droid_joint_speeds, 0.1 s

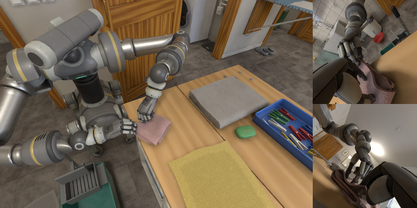R joints 110 35 -84 116 -131 -2 -160, 625 134 31, 14 82 -55, 10 54 83, 2, tips 13 34 103, 17 49 105, 4 49 105, -11 45 102, -24 47 92. L joints -24 104 74 130 99 -55 -23, 611 206 31, 18 11 -98, -31 95 5, 19, tips 11 -18 104, 13 -62 105, 5 -36 62, -8 -34 55, -18 -33 50. Torso joints 64. Camera 982 64 563, -60 30 -74, 44 90 0

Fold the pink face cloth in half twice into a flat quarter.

[0.05, -0.02, -0.01, 0.00, 0.01, 0.05, 0.02, 1.00, 0.000, -0.013, 0.007, -0.006, 0.009, 0.007, 0.000, 0.000, 0.000, 0.000, 0.000, 0.000, 0.000, 0.000, 0.000, 0.00, 0.00, 0.00, 0.00, 0.00, 0.00, 0.00, 0.75, 0.000, 0.000, 0.000, 0.000, 0.000, 0.000, 0.000, 0.000, 0.000, 0.000, 0.000, 0.000, 0.000, 0.000, 0.000, 0.000]
